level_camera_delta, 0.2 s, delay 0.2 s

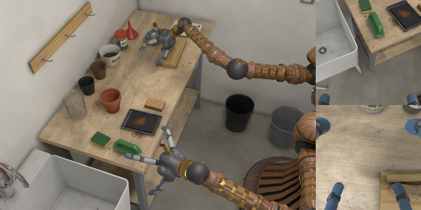R -99 1276 1634, -68 71 18, 66 50 56, 166, tips 0 -94 180, 92 0 180, 0 92 180, -92 0 180. L -72 1179 761, -55 59 59, 22 -58 78, 195, tips 0 137 158, 138 0 161, 0 -137 162, -137 0 162. Camera 1455, -4 74 67, 100 5 0

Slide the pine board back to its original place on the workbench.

R513515596499498500505t500498499i504500499m500503499r497500499 L500500500t500500500i500500500m500499499r499500499
